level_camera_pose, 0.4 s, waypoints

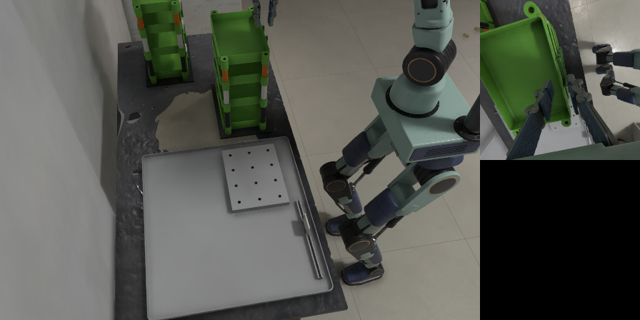R 62 757 1094, -2 100 1, 99 2 16, 26. Base. Camera 1128, -1 80 60, 100 1 0
R516689524498600501599502516026 B500500500

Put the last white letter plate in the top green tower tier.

R520686505498600501599502516026
